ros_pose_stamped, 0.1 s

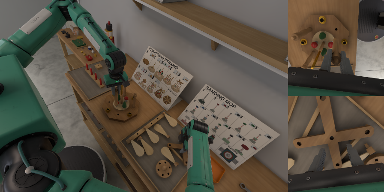R 609 -428 56, 1 0 -100, -70 -71 -1, 52. L 456 -7 215, 0 1 -100, -97 25 1, 20. Base. Camera 181 -432 773, 52 42 -74, 74 -65 14
right_pose: {position: {x: 0.6089, y: -0.4278, z: 0.0563}, orientation: {x: -0.925, y: 0.381, z: -0.003, w: 0.004}}
right_gripper: {position: 0.0521}
left_pose: {position: {x: 0.4564, y: -0.0071, z: 0.2150}, orientation: {x: -0.613, y: 0.790, z: 0.005, w: 0.001}}
left_gripper: {position: 0.0196}
base: {forward: 0.0000, left: 0.0000, turn_left: 0.000}

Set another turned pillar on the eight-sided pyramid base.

right_pose: {position: {x: 0.6091, y: -0.4274, z: 0.0562}, orientation: {x: -0.925, y: 0.381, z: -0.004, w: 0.003}}
left_pose: {position: {x: 0.4527, y: -0.0302, z: 0.1832}, orientation: {x: -0.612, y: 0.790, z: 0.002, w: -0.001}}
left_gripper: {position: 0.0000}
base: {forward: 0.0001, left: -0.0001, turn_left: 0.000}
